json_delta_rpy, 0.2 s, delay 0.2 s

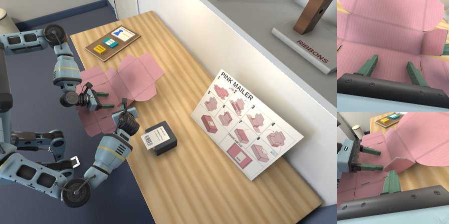R 554 -138 823, 9 84 -53, 99 -10 2, 0. L 510 -23 778, 81 1 -59, 1 -100 0, 76. Base. Camera 482 -763 1694, 26 48 -84, 88 -47 0

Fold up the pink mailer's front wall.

{"right": {"position": {"x": -22.8, "y": -4.2, "z": -2.2}}, "left": {"position": {"x": -0.2, "y": 0.5, "z": 12.8}, "rotation": {"roll": 0.0, "pitch": -0.2, "yaw": 0.1}, "grip": 0.77}}
